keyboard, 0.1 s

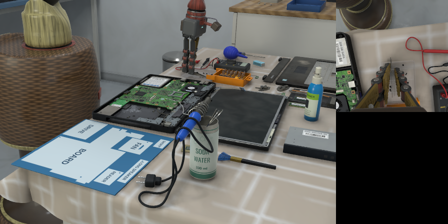R 81 427 1424, -8 100 4, 49 0 87, 12. Base. Camera 457, 0 39 92, 100 -1 0

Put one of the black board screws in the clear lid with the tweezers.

> j1
